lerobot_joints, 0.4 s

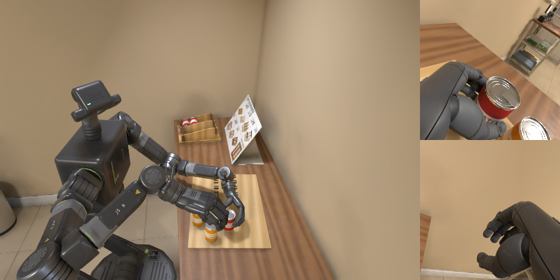R joints 135 73 -105 124 60 -74 64, 479 -328 1196, 41 -7 -91, 89 -16 42, 24, tips 16 27 124, 21 67 125, 4 66 125, -13 67 121, -28 69 109. L joints 40 7 -26 67 78 -62 7, 535 -52 869, -38 -78 -50, -90 43 1, 46, tips 15 -14 124, 21 -75 125, 4 -76 126, -12 -76 122, -28 -70 109. Torso joints 294. Base. Camera 480 -873 1843, -3 83 -56, 100 4 1
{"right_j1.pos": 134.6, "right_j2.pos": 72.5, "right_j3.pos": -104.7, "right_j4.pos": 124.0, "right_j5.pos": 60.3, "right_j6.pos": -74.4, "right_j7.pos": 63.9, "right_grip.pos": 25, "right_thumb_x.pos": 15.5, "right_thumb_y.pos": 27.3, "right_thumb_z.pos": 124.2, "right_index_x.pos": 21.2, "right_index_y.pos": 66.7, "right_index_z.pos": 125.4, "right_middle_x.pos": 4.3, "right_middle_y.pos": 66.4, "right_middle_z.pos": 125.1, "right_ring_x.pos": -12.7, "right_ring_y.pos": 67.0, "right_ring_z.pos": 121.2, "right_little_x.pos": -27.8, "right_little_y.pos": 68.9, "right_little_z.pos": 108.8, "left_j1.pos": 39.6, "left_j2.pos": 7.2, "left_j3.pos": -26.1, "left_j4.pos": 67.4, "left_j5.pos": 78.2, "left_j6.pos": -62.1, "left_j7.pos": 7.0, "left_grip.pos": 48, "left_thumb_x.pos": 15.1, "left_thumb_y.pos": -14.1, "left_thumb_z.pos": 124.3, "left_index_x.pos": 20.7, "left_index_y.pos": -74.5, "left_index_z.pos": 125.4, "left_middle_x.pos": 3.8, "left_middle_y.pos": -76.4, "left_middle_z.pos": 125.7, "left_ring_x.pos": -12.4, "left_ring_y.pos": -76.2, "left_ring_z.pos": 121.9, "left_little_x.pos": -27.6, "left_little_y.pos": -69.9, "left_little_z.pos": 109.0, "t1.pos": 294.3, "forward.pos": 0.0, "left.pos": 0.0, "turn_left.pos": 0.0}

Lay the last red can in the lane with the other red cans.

{"right_j1.pos": 134.5, "right_j2.pos": 72.7, "right_j3.pos": -104.7, "right_j4.pos": 123.9, "right_j5.pos": 60.2, "right_j6.pos": -74.3, "right_j7.pos": 63.8, "right_grip.pos": 25, "right_thumb_x.pos": 15.5, "right_thumb_y.pos": 27.4, "right_thumb_z.pos": 124.2, "right_index_x.pos": 21.2, "right_index_y.pos": 66.7, "right_index_z.pos": 125.5, "right_middle_x.pos": 4.4, "right_middle_y.pos": 66.3, "right_middle_z.pos": 124.9, "right_ring_x.pos": -12.7, "right_ring_y.pos": 67.0, "right_ring_z.pos": 121.1, "right_little_x.pos": -27.7, "right_little_y.pos": 68.4, "right_little_z.pos": 108.8, "left_j1.pos": 38.1, "left_j2.pos": 23.7, "left_j3.pos": -28.6, "left_j4.pos": 90.0, "left_j5.pos": 68.2, "left_j6.pos": -67.2, "left_j7.pos": 22.9, "left_grip.pos": 33, "left_thumb_x.pos": 16.1, "left_thumb_y.pos": -40.2, "left_thumb_z.pos": 119.3, "left_index_x.pos": 20.7, "left_index_y.pos": -60.5, "left_index_z.pos": 122.4, "left_middle_x.pos": 3.9, "left_middle_y.pos": -66.4, "left_middle_z.pos": 123.7, "left_ring_x.pos": -12.5, "left_ring_y.pos": -72.0, "left_ring_z.pos": 120.8, "left_little_x.pos": -27.5, "left_little_y.pos": -69.7, "left_little_z.pos": 108.9, "t1.pos": 294.4, "forward.pos": -0.3, "left.pos": -0.1, "turn_left.pos": 0.0}
